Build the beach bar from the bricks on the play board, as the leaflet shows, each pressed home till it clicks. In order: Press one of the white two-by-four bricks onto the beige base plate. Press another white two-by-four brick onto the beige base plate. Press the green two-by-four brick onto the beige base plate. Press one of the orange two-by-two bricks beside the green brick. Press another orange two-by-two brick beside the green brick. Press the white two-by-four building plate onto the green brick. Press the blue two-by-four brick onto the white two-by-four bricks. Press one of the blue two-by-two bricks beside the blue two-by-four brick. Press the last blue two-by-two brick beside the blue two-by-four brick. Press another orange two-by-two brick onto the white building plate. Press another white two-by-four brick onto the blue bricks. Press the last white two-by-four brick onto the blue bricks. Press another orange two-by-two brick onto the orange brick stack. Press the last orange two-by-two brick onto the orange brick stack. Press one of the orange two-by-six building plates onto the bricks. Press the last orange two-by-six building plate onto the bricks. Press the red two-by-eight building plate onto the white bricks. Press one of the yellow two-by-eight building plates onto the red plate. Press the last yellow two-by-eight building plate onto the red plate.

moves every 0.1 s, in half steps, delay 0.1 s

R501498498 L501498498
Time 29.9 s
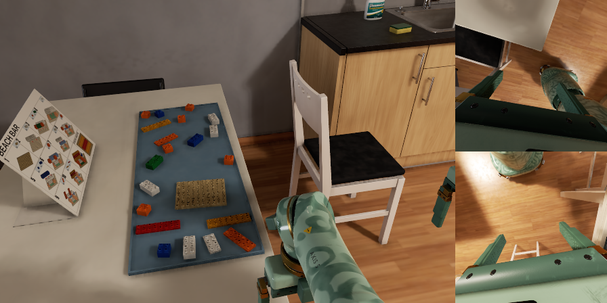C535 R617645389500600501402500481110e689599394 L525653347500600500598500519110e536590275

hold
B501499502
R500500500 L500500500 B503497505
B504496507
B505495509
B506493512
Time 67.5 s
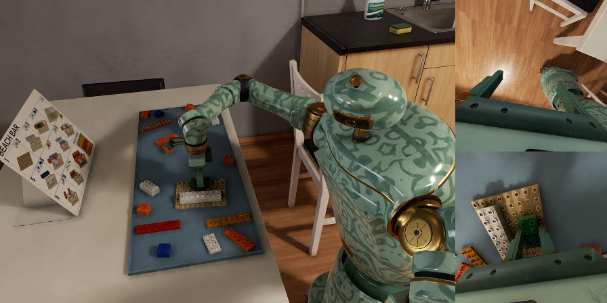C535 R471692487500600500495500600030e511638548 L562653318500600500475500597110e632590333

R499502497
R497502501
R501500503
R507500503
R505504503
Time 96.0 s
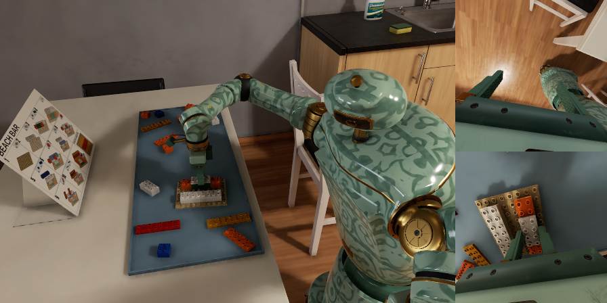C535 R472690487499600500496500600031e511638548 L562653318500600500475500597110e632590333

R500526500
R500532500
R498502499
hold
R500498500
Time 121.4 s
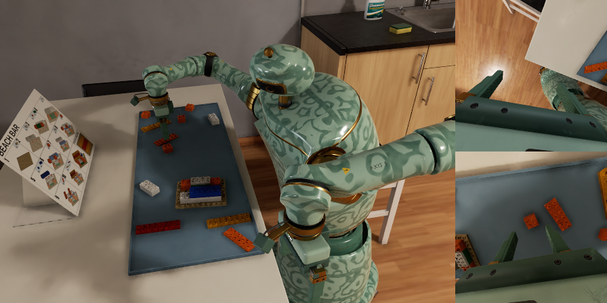C535 R436679547501600499471501596058e481636602 L528653364500600500471500596110e599590381

R462500630501476503500
R462500630502476501500
R463500633502476501500
R461500632502476501500
R462502630501478503500
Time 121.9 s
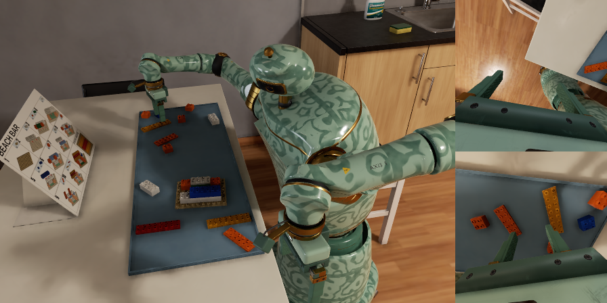C535 R426680581501600499452501587058e491640609 L528653364500600500471500596110e599590381

R464504627502478501500
R469514612502480501500
R475526590504482502500
R483536554503488504500
R491536523
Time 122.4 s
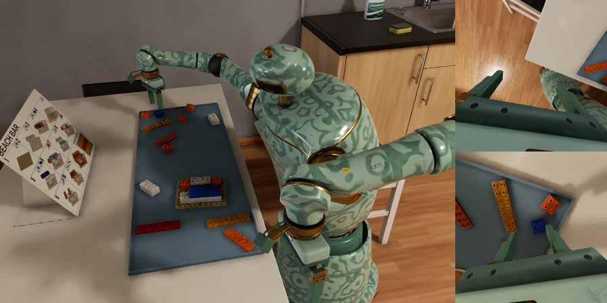C535 R419683611501600499436501577058e489640608 L528653364500600500471500596110e599590381

R497522505502498501500
R500508500
hold
hold
hold
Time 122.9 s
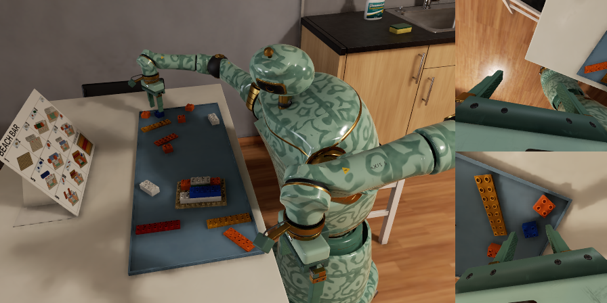C535 R418689614500600500434500575058e489641608 L528653364500600500471500596110e599590381

R507514503500502500494
R513528504
R512532503
R505526503
R502516501
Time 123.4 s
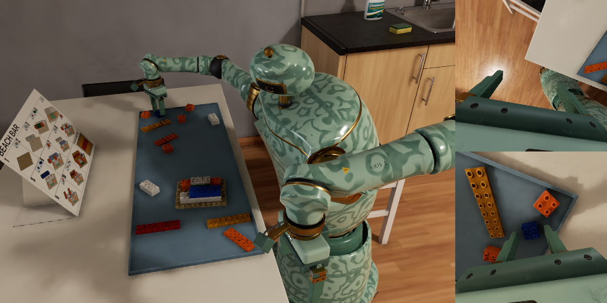C535 R419694615500600500435500576052e491642609 L528653364500600500471500596110e599590381

hold
hold
R501498498500500500460
R501498498500500500460
R500498500500500500460
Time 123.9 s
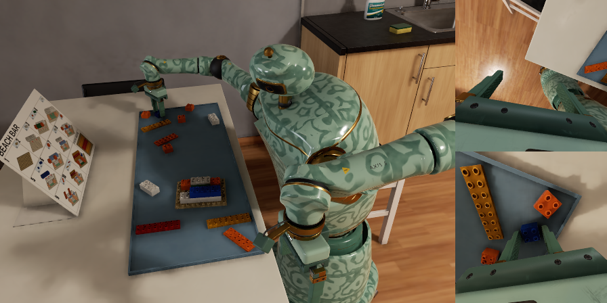C535 R419695615500600500435500576031e491642609 L528653364500600500471500596110e599590381

R502498501499500502490
R502498501499500502490
R502498501500500500490
hold
R500500500
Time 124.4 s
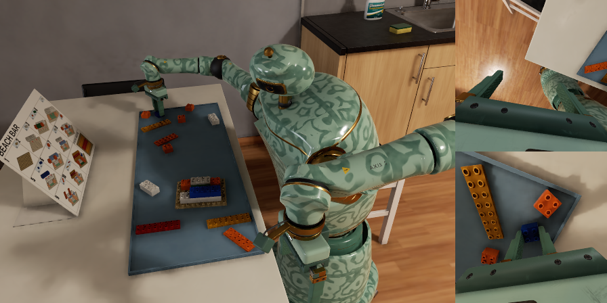C535 R419695615500600500435500576030e492643609 L528653364500600500471500596110e599590381

hold
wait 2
R506474478500504500500
R514452451500508500500
R525450419502512501500
R534466392501516498500
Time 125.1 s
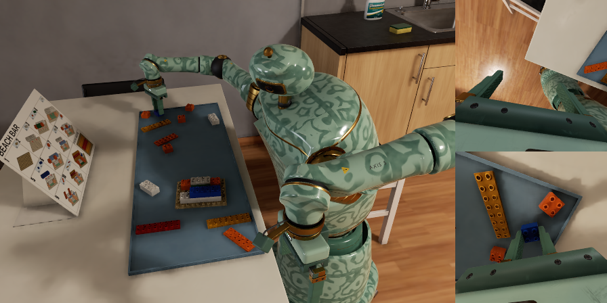C535 R420692612500600500436500577030e493642610 L528653364500600500471500596110e599590381

R539478377499516497500
R539482372498516499500
R541484373498516499500
R540484375498516499500
R539484372499516497500
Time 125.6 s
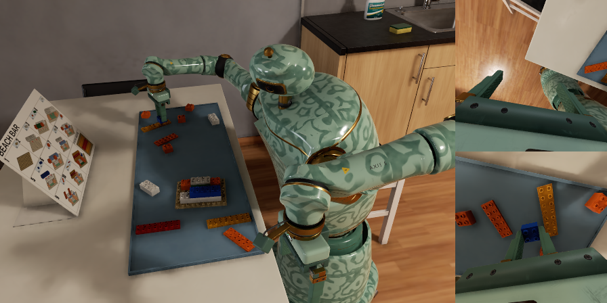C535 R429684580499600501448499586030e494642610 L528653364500600500471500596110e599590381

R539484372499516497500e456480477
R540484370498516499500e449478467
R541482373498518499500
R541484373498518499500
R538484374498516499500
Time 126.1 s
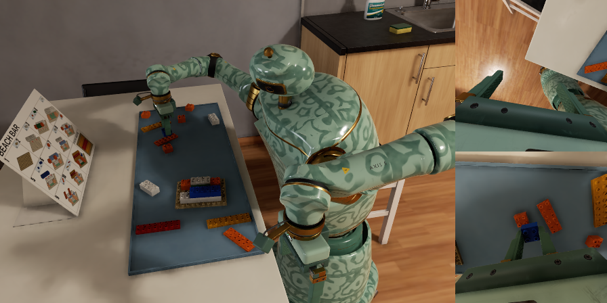C535 R438680550499600501460499592030e482638603 L528653364500600500471500596110e599590381

R539484372498516499500
R539484372498516499500
R539484372498516499500
R539484372498516499500
R539484372498516499500
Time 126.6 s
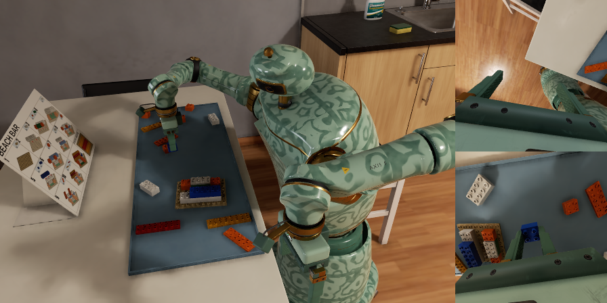C535 R448676514500600501476499597030e463634583 L528653364500600500471500596110e599590381

R539484372498516499500
R538484374498516499500
R538490379498516499500
R533504394500514500500
R526518417499512502500
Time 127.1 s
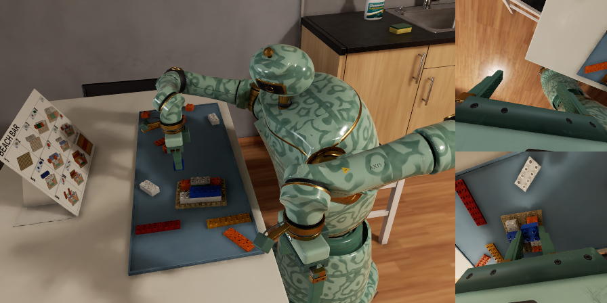C535 R457672482500600501490499599030e451632552 L528653364500600500471500596110e599590381

R516528452497508501500
R507532481
R502522496
hold
hold
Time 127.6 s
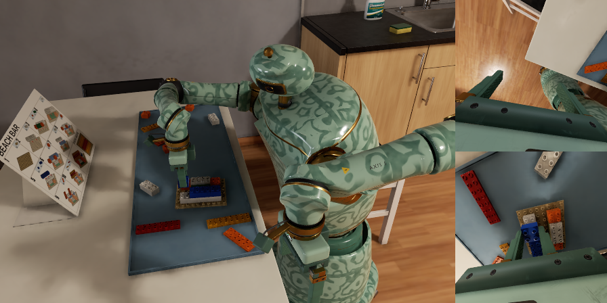C535 R460678471500600500496500600030e449636541 L528653364500600500471500596110e599590381

hold
hold
R496520498
R493538497
R493542497
R498530499
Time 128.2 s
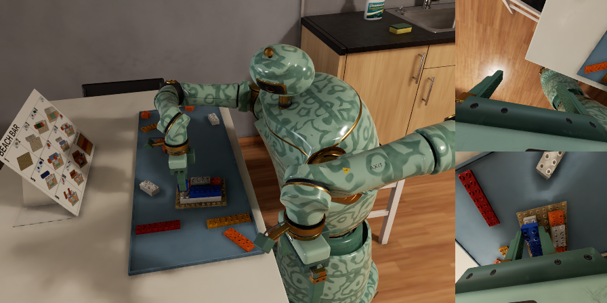C535 R460681470500600500495500600030e449638541 L528653364500600500471500596110e599590381

R502516501
hold
hold
R500498500
hold
hold
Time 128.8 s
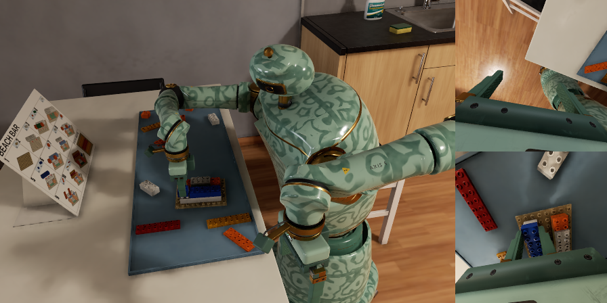C535 R459687470500600500496500600030e449641541 L528653364500600500471500596110e599590381

hold
R502500501
R506502501
R506506501
R504508502
R502510501
R502498501
